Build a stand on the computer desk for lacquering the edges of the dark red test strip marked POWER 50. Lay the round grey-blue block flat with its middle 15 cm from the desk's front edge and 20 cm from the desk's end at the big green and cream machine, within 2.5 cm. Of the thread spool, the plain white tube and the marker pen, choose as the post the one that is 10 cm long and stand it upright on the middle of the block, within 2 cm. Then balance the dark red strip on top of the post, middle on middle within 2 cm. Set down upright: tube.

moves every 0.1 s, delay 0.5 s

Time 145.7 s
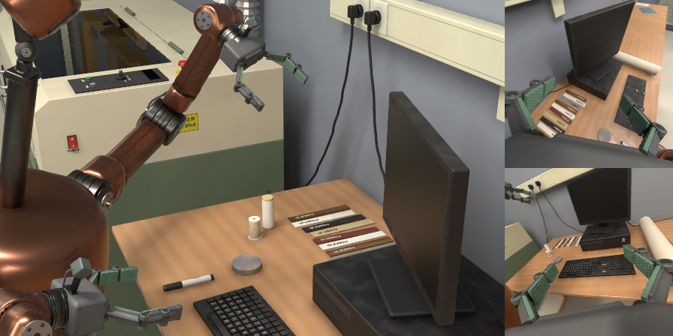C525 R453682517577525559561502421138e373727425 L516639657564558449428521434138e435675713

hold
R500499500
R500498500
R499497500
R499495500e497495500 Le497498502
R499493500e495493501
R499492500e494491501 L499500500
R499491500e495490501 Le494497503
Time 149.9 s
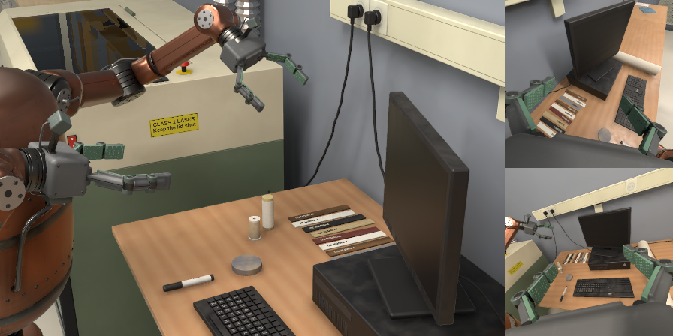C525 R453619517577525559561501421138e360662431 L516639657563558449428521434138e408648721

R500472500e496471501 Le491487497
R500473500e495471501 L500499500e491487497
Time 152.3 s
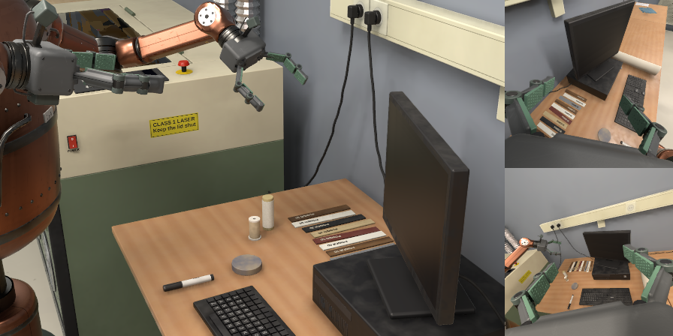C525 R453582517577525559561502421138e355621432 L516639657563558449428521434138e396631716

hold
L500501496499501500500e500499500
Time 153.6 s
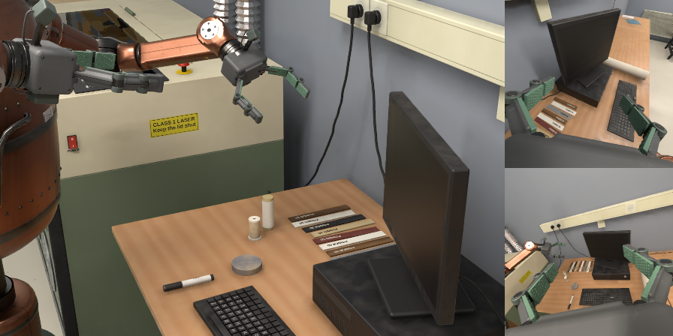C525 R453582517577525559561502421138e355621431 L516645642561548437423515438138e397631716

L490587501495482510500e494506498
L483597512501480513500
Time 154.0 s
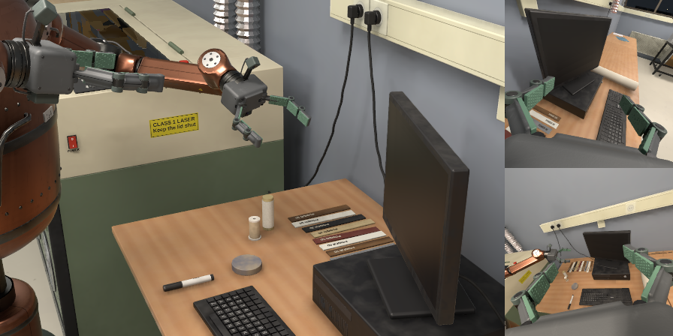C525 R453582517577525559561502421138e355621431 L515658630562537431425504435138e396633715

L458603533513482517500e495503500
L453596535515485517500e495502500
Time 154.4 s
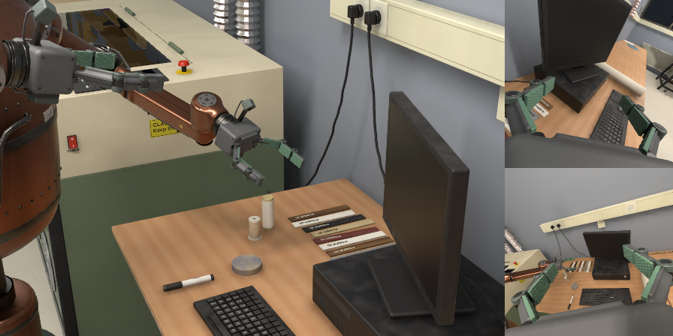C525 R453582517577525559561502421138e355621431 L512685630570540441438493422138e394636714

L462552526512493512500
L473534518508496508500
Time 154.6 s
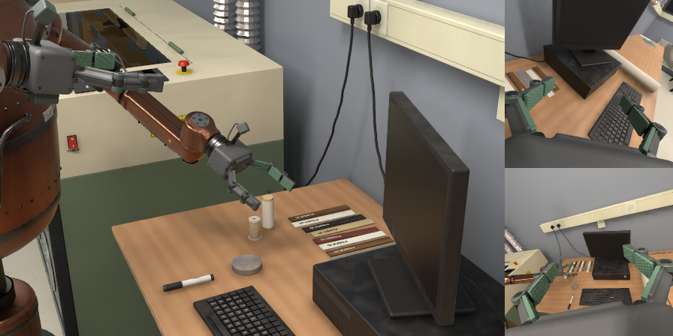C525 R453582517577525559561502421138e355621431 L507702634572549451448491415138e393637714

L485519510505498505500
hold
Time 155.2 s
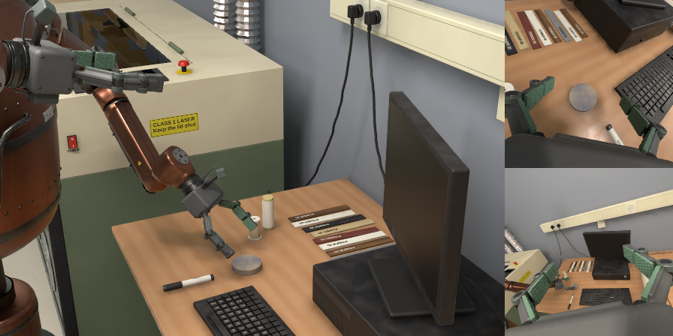C525 R453582517577525559561502421138e355621431 L487734647565572474463499407138e392637714

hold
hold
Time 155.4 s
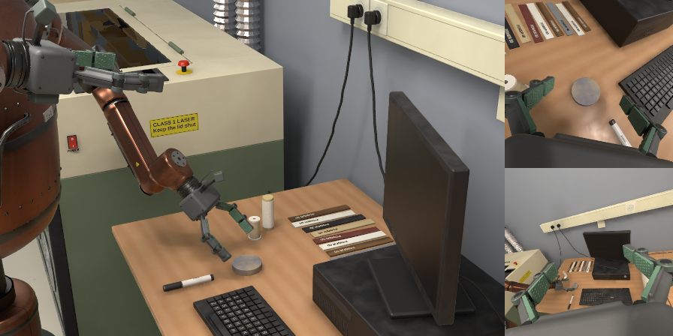C525 R453582517577525559561502421138e355621431 L486736648564573475463500407138e392637714

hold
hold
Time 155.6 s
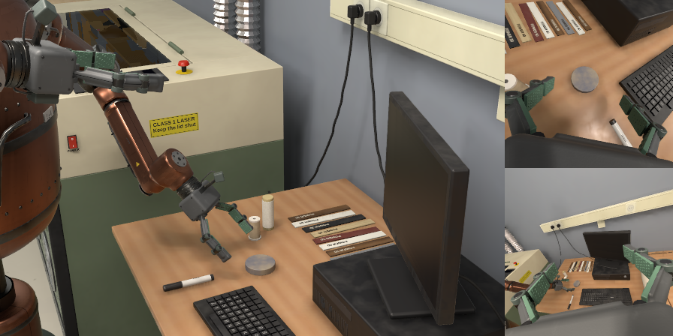C525 R453582517577525559561502421138e355621431 L486736648564573475464500407138e392636714

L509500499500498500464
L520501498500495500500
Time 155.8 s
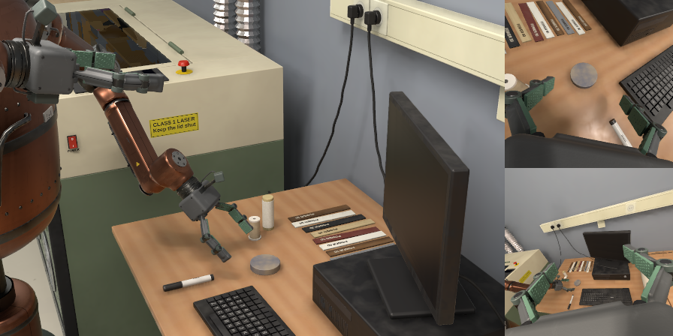C525 R453582517577525559561502421138e355621431 L486736648564573475463500407138e393636714

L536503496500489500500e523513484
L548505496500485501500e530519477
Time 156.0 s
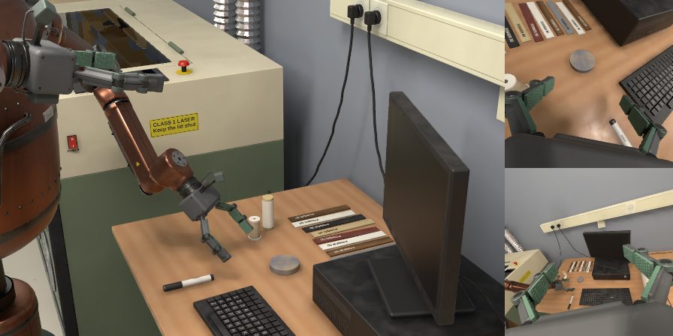C525 R453582517577525559561502421138e355621431 L486736648564573475463500407138e393636714

L554507495500482501500e534523470
L553510495500482501500
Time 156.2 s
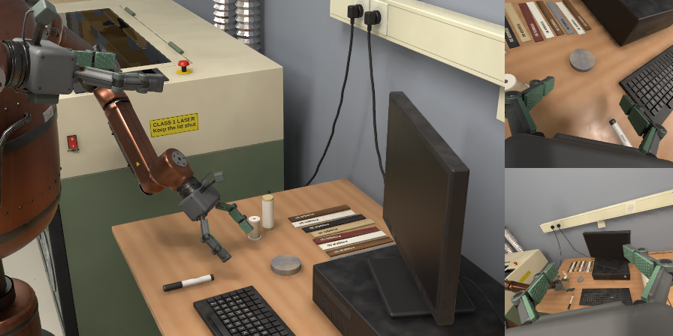C525 R453582517577525559561502421138e355621431 L486736648564573475463500407138e393636714

L543513496501487501500
L532517497501492501500
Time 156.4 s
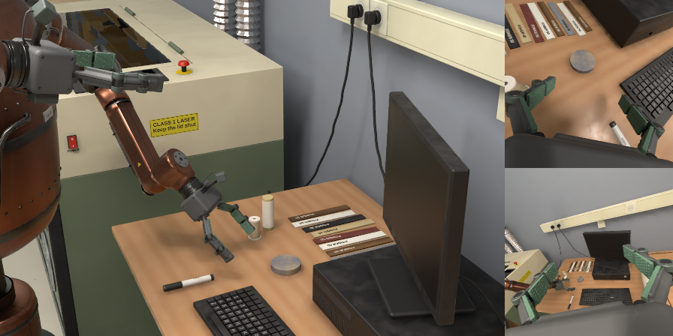C525 R453581517577525559561502421138e355621431 L490736648564573477466500406128e396638712

L521519498
L514519498
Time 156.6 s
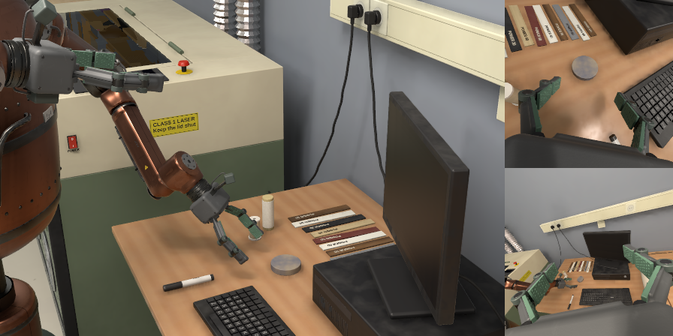C525 R453582517577525559561502421138e355621431 L498737647566573482475500403111e401642708

L507513499
L503507499
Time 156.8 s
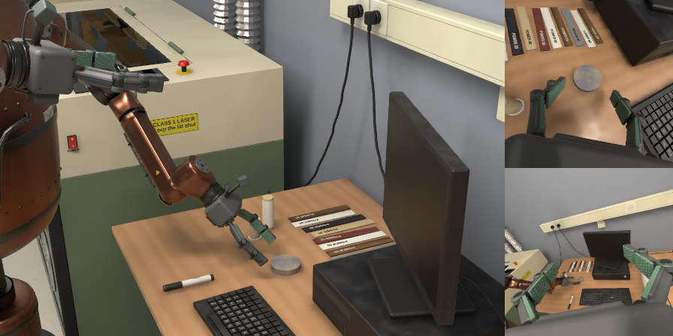C525 R453581517577525559561502421138e355621431 L507739646567573489484499401102e407645702

hold
hold
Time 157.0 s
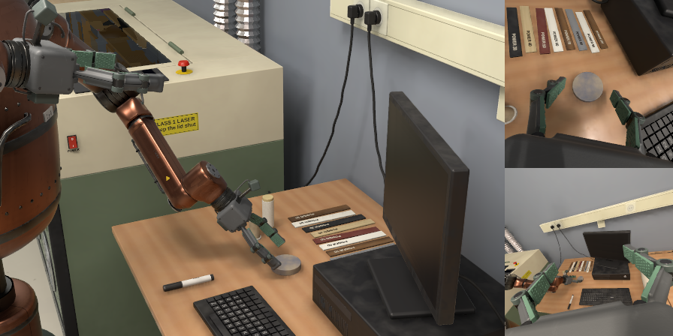C525 R454582517577525559561502421138e355621431 L512742646567574492488500401102e409648699

hold
L500500500500500500460
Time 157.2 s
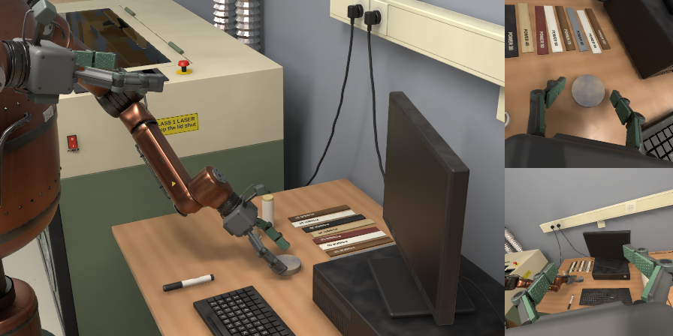C525 R453582517577525559561502421138e355621431 L514745646567574493489500401102e410650696

hold
hold
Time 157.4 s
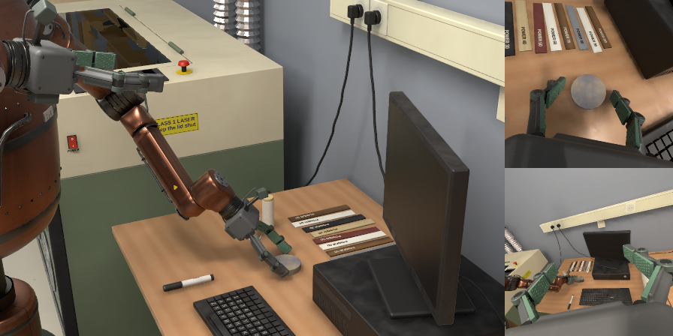C525 R453582517577525559561502421138e355621431 L514746646567574493489500401102e410650696

hold
hold
hold
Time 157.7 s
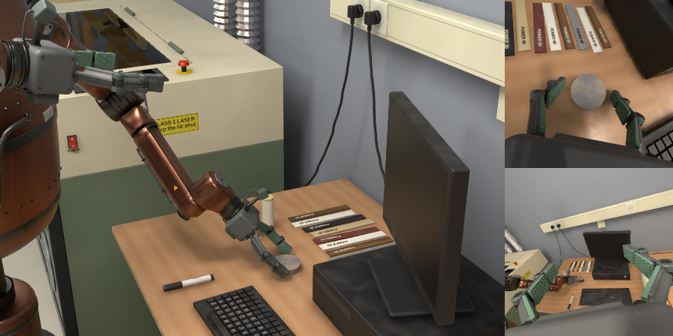C525 R453582517577525559561502421138e355621431 L514746646567574493489500401102e410650696

hold
hold
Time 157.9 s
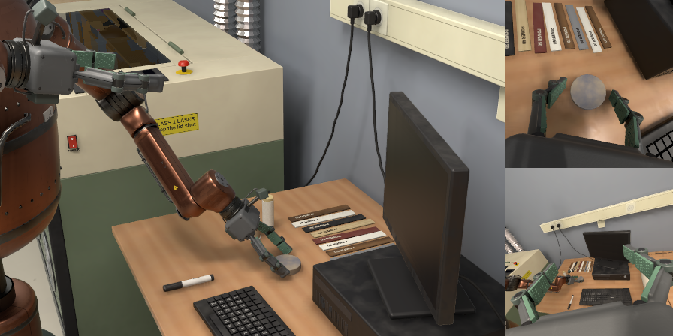C525 R453582517577525559561502421138e355621431 L514746646567574493489500401091e410650696

hold
hold
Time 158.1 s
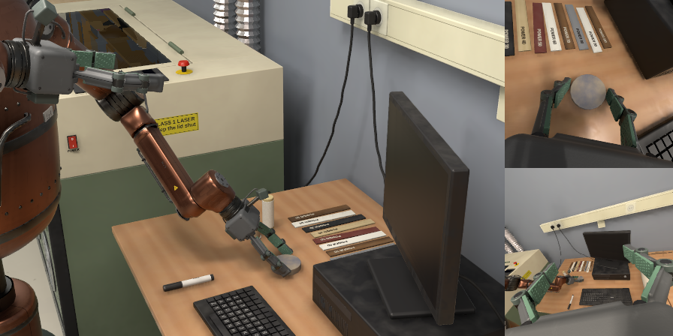C525 R453582517577525559561502421138e355621431 L514746646567574493489500401078e410650696

L498495501
L495485502
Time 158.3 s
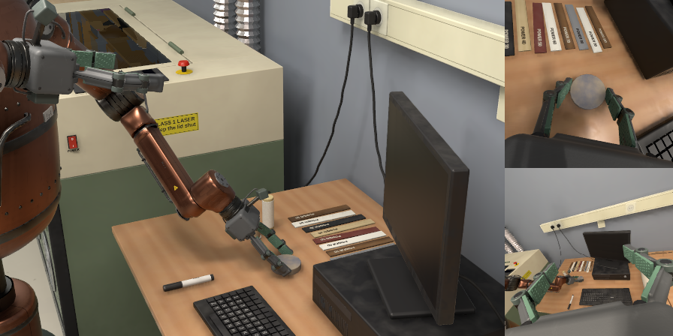C525 R453582517577525559561502421138e355621431 L514746646567574493489500401077e410650696

L484480507500497500500
L466481514500493500500
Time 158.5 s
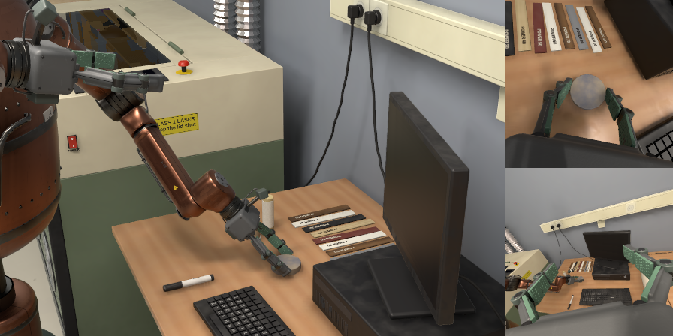C525 R453582517577525559561502421138e355621431 L514746646567574493489500401077e410650696

L449487521500488500500
L438492526500485499500
L433496528500482499500e444505515
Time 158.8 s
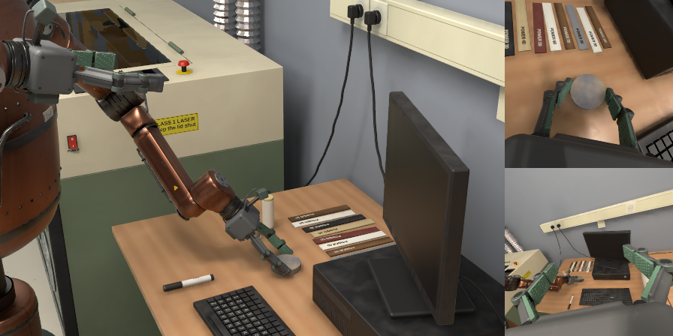C525 R454582517577525559561502421138e355621431 L514745646567574493489500401077e410649697

L432498529500479499500
L431499529500477499500
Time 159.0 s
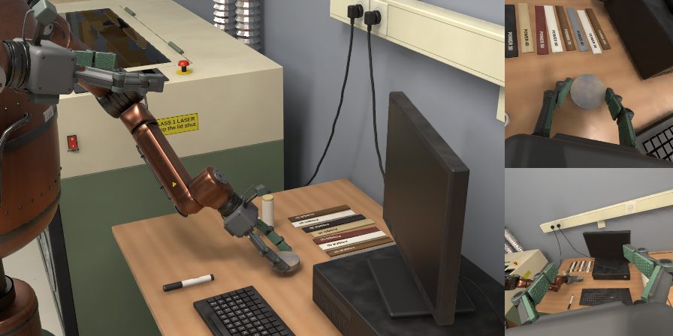C525 R454582517577525559561502421138e355621431 L512742647567574494491500400077e408647700

L431499529500477499500
L430499529501477500500
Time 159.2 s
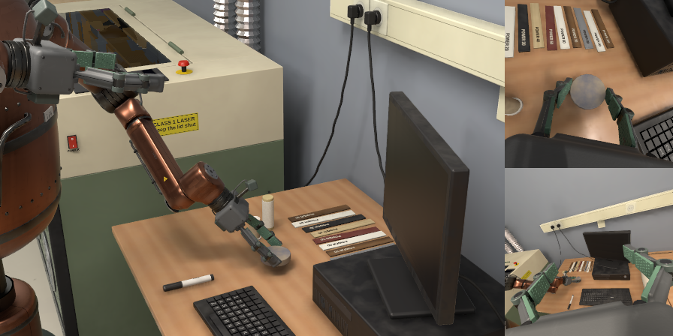C525 R454582517577525559561502421138e355621432 L503740650567574498497500400077e401646704

L430499529501478500500
L432500529501480500500
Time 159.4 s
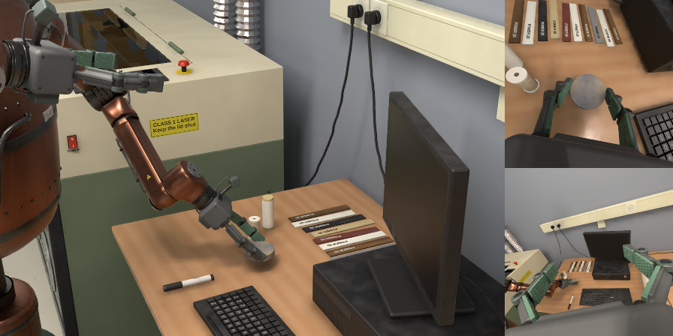C525 R453581517577525559561502421138e355621432 L492739654567574504507500400077e392647706

L434501528501482500500
L444504524500486500500
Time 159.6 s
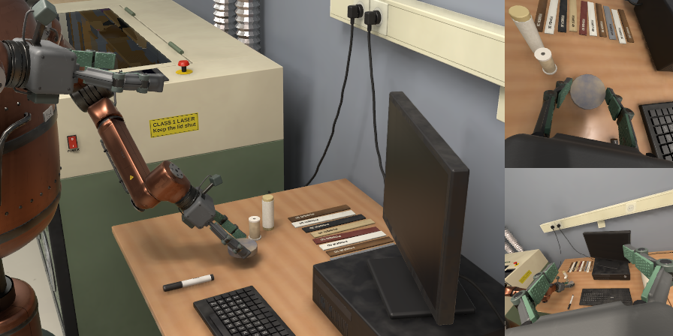C525 R453582517577525559561502421138e355621432 L481739659566574513519500402077e383648707

L457510517500490500500
L473515511
